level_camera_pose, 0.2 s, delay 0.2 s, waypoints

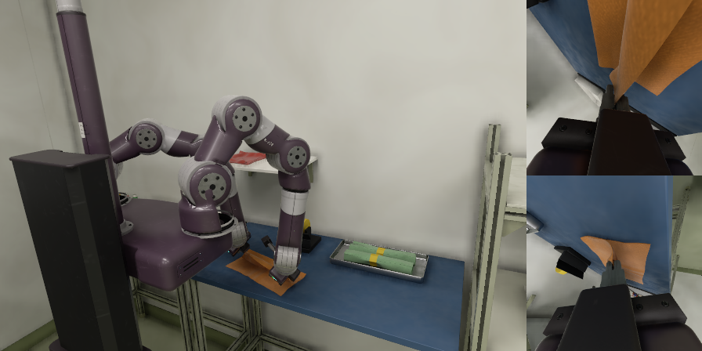R 27 610 987, -4 69 72, -69 51 -52, 2. L -134 607 1177, -8 66 74, -68 51 -53, 6. Base. Camera 1480, -2 27 96, 100 6 0
R507653497496569572431551448002 L467652544492566574432551447006 B500500500

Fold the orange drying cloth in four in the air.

R504656494497569573432552448000 L464655541493566575433553447000
